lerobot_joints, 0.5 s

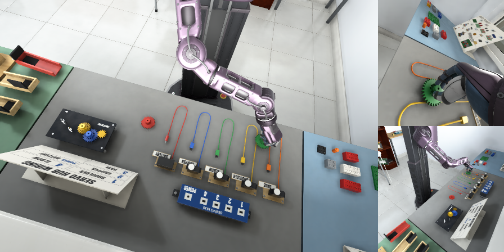R joints 46 -1 -81 67 27 -48 32, 467 181 32, 0 0 -100, 71 71 0, 13, tips 13 26 104, 20 51 105, 5 52 105, -8 35 51, -18 33 46. Torso joints 709. Base. Camera 738 -174 705, -42 8 -90, 0 100 9
{"j1.pos": 46.1, "j2.pos": -1.3, "j3.pos": -81.5, "j4.pos": 67.3, "j5.pos": 26.8, "j6.pos": -48.0, "j7.pos": 32.3, "grip.pos": 16, "thumb_x.pos": 12.8, "thumb_y.pos": 26.4, "thumb_z.pos": 104.0, "index_x.pos": 19.7, "index_y.pos": 51.0, "index_z.pos": 105.2, "middle_x.pos": 5.4, "middle_y.pos": 52.1, "middle_z.pos": 105.2, "ring_x.pos": -8.2, "ring_y.pos": 34.7, "ring_z.pos": 51.1, "little_x.pos": -18.3, "little_y.pos": 33.3, "little_z.pos": 46.3, "t1.pos": 709.3, "forward.pos": 0.0, "left.pos": 0.0, "turn_left.pos": 0.0}

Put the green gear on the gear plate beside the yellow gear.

{"j1.pos": 47.3, "j2.pos": -0.3, "j3.pos": -80.7, "j4.pos": 71.0, "j5.pos": 27.5, "j6.pos": -51.1, "j7.pos": 32.6, "grip.pos": 0, "thumb_x.pos": 13.0, "thumb_y.pos": 29.0, "thumb_z.pos": 103.1, "index_x.pos": 19.5, "index_y.pos": 49.3, "index_z.pos": 104.8, "middle_x.pos": 5.4, "middle_y.pos": 50.6, "middle_z.pos": 104.7, "ring_x.pos": -8.2, "ring_y.pos": 34.8, "ring_z.pos": 51.0, "little_x.pos": -18.1, "little_y.pos": 33.3, "little_z.pos": 46.2, "t1.pos": 709.3, "forward.pos": 0.0, "left.pos": 0.0, "turn_left.pos": 0.0}
